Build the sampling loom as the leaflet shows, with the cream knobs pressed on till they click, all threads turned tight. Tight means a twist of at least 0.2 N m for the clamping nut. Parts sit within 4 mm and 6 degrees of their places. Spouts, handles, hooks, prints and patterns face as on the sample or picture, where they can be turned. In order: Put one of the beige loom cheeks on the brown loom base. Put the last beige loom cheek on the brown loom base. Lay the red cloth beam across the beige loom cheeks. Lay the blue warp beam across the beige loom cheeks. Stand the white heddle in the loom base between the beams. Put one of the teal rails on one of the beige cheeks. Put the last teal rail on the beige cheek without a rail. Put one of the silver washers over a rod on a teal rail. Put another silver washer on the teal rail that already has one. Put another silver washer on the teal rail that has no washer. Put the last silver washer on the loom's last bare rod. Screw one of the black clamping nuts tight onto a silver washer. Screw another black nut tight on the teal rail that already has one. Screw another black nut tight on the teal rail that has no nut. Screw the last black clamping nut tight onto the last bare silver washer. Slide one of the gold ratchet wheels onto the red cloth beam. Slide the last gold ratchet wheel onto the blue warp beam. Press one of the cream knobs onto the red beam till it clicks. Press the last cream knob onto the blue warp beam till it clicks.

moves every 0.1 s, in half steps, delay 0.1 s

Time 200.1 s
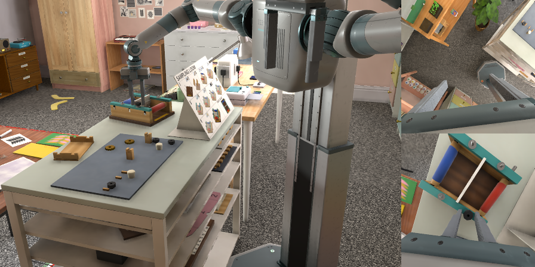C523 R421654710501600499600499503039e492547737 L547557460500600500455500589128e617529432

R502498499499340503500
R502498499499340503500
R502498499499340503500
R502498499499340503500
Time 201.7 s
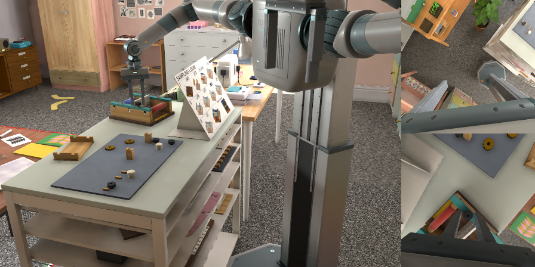C523 R421654710501600499403501476039e491547737 L547557460500600500455500589128e617529432

R502498499499340503500
R504498499501338502500
R504498501500346500500
R503498501500380500500
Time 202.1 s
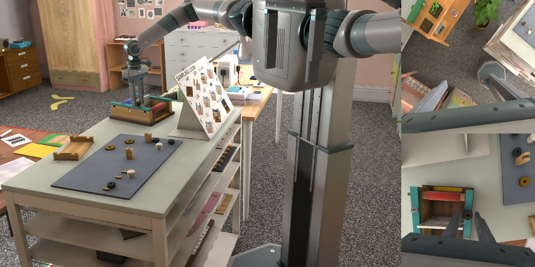C523 R421654710501600499452499412039e492547737 L547557460500600500455500589128e617529432

R503498501500428500461
R502498499500506500500
R502498499500574500500
R502498499500624500500
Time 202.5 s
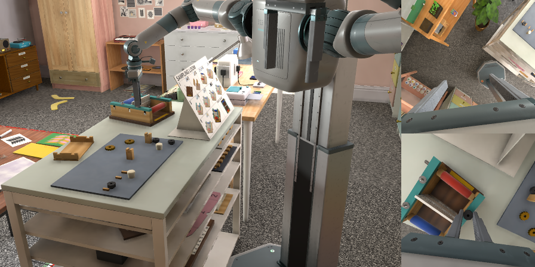C523 R421654710501600499499499400028e492547737 L547557460500600500455500589128e617529432

R502498499502648499500
R502498499502656499500
R502498499502658499500
R502498499501660497500
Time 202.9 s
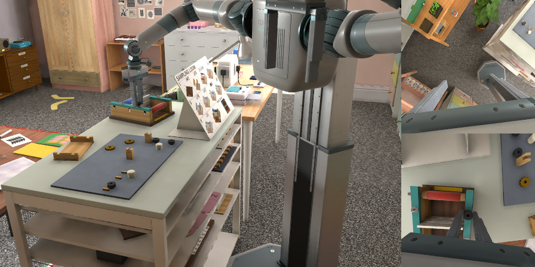C523 R421654710500600499436499423028e492547737 L547557460500600500455500589128e617529432

R502498499501660497500
R502498499501660497500
R504498499501660496500
R504498501501660496500
